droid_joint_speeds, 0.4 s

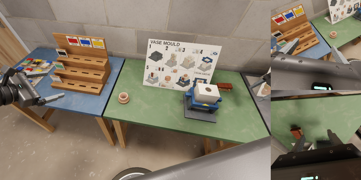R joints 95 73 -128 36 -71 45 -18, 365 -763 117, 16 26 -95, -96 28 -8, 76. L joints 47 59 -34 129 -57 -15 -112, 530 226 278, 60 -62 -51, -80 -48 -36, 110. Torso joints 741. Base. Camera 124 -19 652, 61 -15 -77, -24 -97 0

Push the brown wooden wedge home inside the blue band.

[-0.17, -0.22, -0.36, -0.35, 0.08, 0.50, 0.26, 0.31, 0.00, 0.00, 0.00, 0.01, 0.00, 0.00, 0.00, 0.00, 0.001, 0.000, 0.000, 0.000]
